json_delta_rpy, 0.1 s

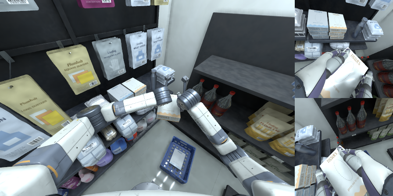R 569 -152 1017, 51 56 -65, 32 -83 -46, 30, tips 69 87 87, 32 128 112, 6 137 116, -21 129 112, -46 109 97. L 572 -140 1016, 28 -71 -65, -60 -66 46, 30, tips 68 -88 86, 32 -128 110, 6 -137 117, -21 -129 111, -46 -109 96. Base. Head 0 45. Camera 132 0 1483, 71 0 -71, 0 -100 0

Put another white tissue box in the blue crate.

{"right": {"grip": 0.29}, "left": {"grip": 0.30}, "base": {"forward": 0.4, "left": 0.7, "turn_left": -0.6}}
